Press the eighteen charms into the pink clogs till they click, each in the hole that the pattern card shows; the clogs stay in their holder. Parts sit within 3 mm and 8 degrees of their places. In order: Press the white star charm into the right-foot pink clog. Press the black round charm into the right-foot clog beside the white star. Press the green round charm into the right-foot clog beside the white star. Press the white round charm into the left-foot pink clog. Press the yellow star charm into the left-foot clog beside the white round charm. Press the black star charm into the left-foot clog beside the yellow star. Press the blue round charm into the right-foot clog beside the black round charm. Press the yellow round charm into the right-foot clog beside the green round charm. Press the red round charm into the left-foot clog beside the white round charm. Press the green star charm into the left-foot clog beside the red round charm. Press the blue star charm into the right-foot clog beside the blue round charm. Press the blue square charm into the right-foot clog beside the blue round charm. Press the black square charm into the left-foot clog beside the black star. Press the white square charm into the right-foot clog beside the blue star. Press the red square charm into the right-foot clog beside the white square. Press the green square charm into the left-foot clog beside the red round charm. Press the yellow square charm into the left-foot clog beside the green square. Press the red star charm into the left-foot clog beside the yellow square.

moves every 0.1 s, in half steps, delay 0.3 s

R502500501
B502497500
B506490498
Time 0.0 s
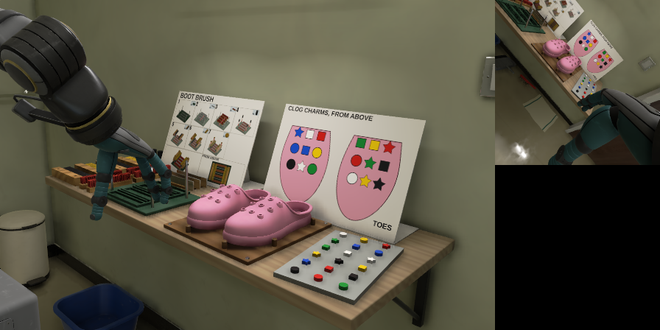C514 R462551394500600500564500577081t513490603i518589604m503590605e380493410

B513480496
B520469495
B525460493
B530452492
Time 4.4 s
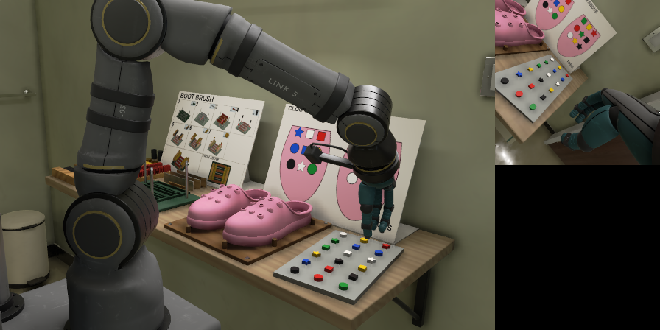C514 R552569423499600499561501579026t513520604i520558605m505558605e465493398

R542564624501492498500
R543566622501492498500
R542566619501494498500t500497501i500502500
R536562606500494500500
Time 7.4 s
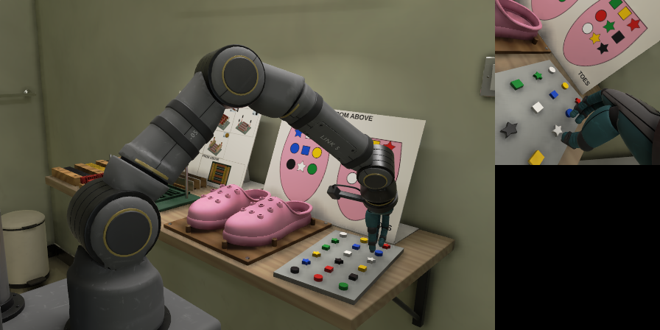C514 R569596470500600500553500585024t513521605i520558605m505558605e493511424

Re471546575
Re471556575
R503498499e471568575
Re474580573
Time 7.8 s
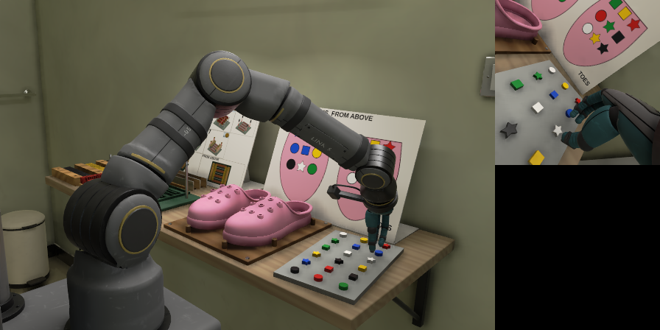C514 R569596470500600500553500585024t513521605i520558605m505558605e488515435

Re478592569
Re481600561
Re487610551
R500500500e492602538
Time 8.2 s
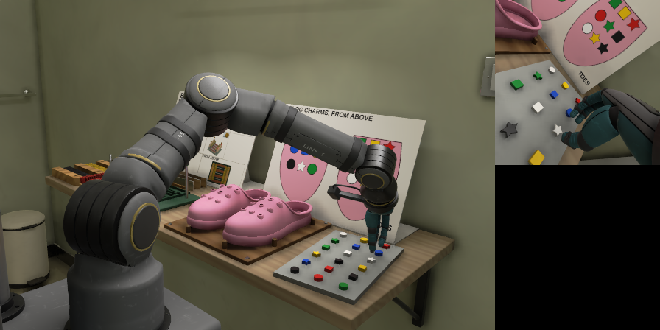C514 R569596470500600500553500585024t513521605i520558605m505558605e483525448

Re496572522
hold
hold
R501500498
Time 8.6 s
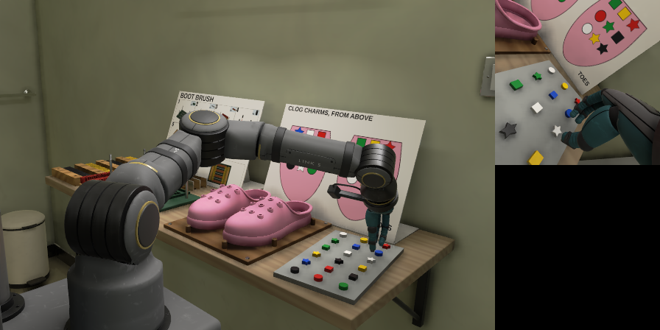C514 R569595470500600500553500585024t513521605i520558605m505558605e481542457

hold
hold
R498514499
R494526498
R494536500
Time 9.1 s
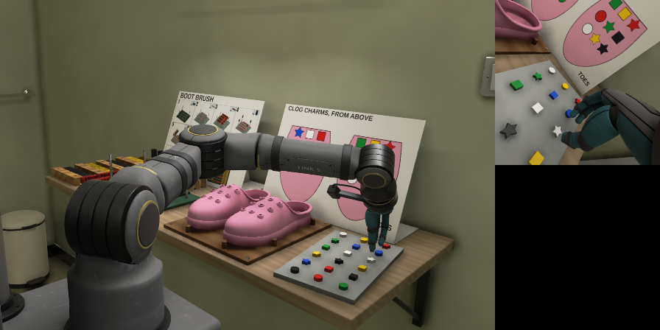C514 R569595470500600500553500585024t513521605i520558605m505558605e481546458

R496536499
R498532499
R501526498
R501518498
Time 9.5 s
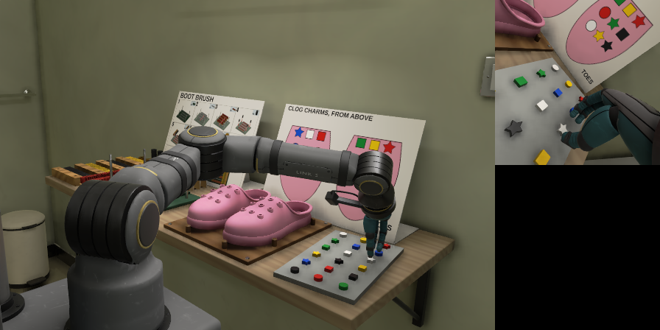C514 R568599470500600500553500585024t513521605i520558605m505558605e480547458

R500512500
hold
R500508500
hold
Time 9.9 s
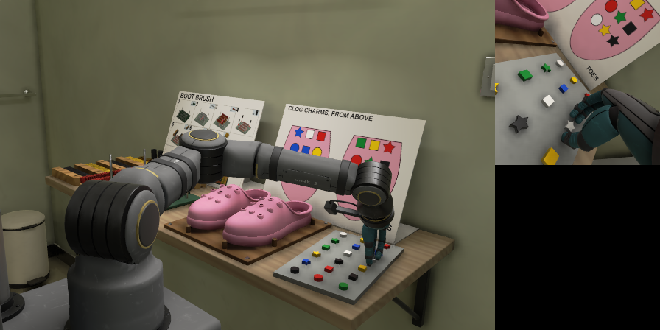C514 R568603470500600500553500585024t513521605i520558605m505558605e480549459

hold
R500506500t500505500i500496500m500495500
hold
Rt500505500i500496500
Rt500506500i500496500m500495500
Rt500506500i500496500m500495500
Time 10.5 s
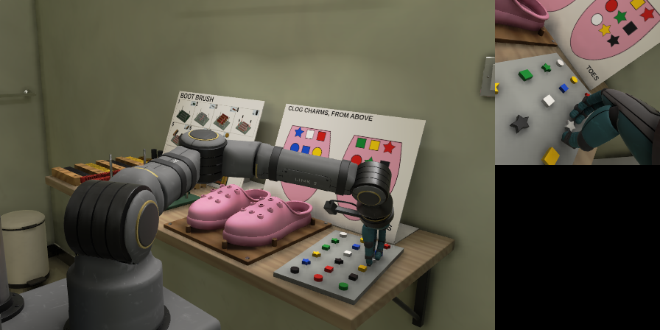C514 R568603470500600500553500585022t513522605i520556605m505556605e480549459

Rt500507499i500496500m500495500
R501506503t500508499i500495500m500495500
Rt500509499i500495500m500497500e499510502
Rt500504499i500499500m500499500
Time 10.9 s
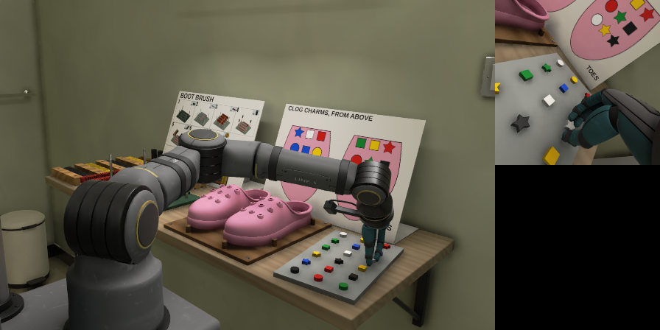C514 R568603469500600500553500585015t513523605i520552605m505550605e480549459

Rt501508498i499499499m500498498
Rt501511496i499497498m500496497
Rt502511497
R502506501t502511497i499496499m500495499
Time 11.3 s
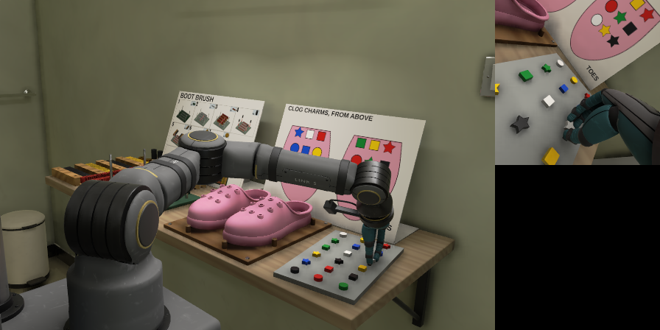C514 R568603470500600500553500585011t512525605i520550606m505548606e480549459

hold
hold
Rm499496498
R500500500
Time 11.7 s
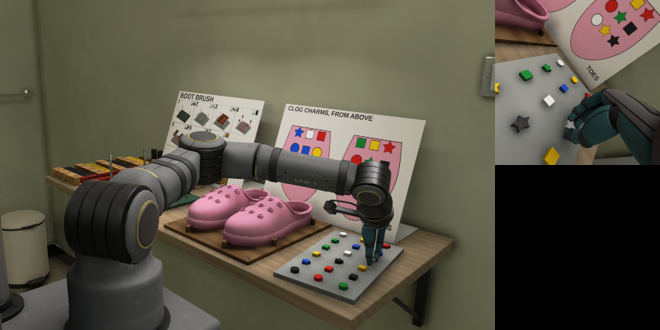C514 R568603470500600500553500585010t512526605i520550605m506548605e480550459

R499488502
R491474507
R475460516500504500500
R448450529500508500500
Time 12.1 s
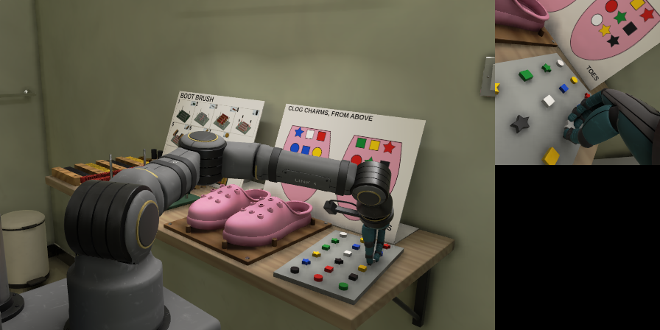C514 R568603470500600500553500585010t513526605i520550605m505547605e480550459

R420442546500512500500e404476521
R398436557500516500500e379480519
R387436565500518500500e369484511
R382438566499520502500t500510497i500495498e366488502
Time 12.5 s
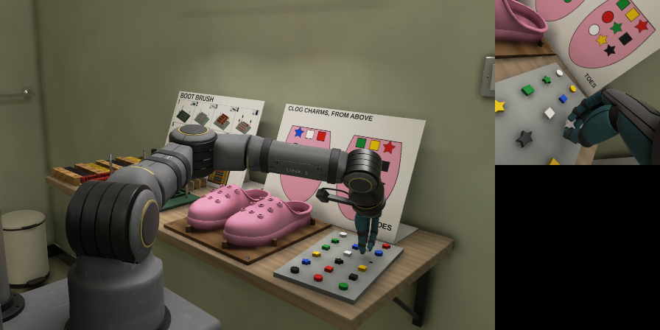C514 R563597473500600500555500584009t513527605i520550606m505547605e476547460

R381442568499520502500e368496492
R381444568499518502500e374502483
R381448570500518500500e383508476
R379450569500518500500e389514470
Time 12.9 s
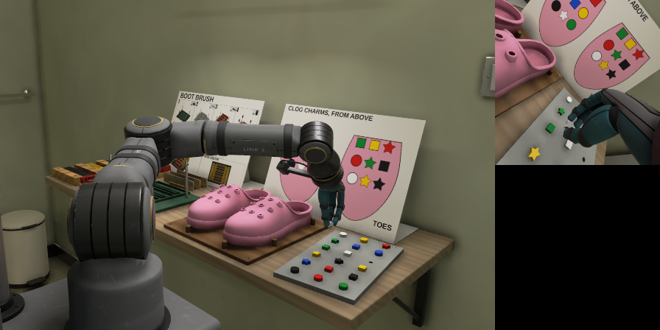C514 R544587484500600500563500578009t513527605i520550605m505547605e455544463

R379452569500520500500e402516466
R379456569499520502500e411518463
R378460571499520502500e424522464
R376464572499520502500e434526466
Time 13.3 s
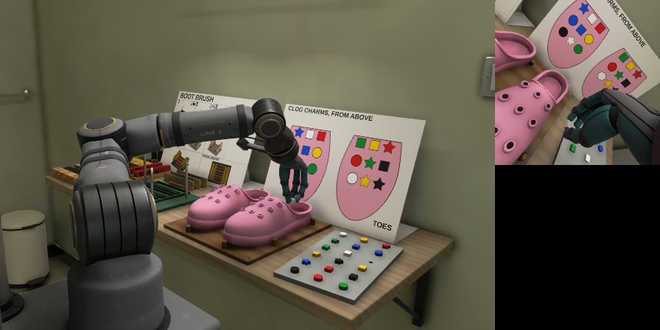C514 R525578495500600500571500570009t512527605i521550605m505548605e435545459

R376470572500520500500e445530470
R376482572502520501500e454534474
R376500572502520501500e464532477
R392520563501518503500e474534484
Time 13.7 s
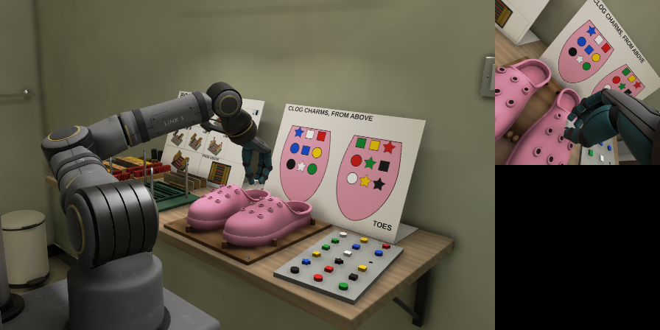C514 R504572507500600500579500562009t512527605i521550605m505548605e421548454

R420540546500514500500
R453548527
R478550513
R492536503
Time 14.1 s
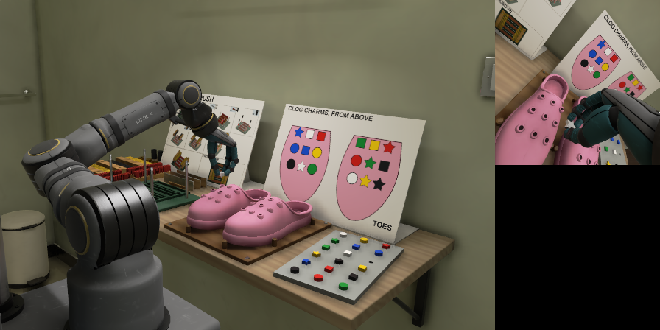C514 R485572519500600500585500553009t512527605i521550605m505548605e415554450

R500522500501500503500
hold
hold
hold
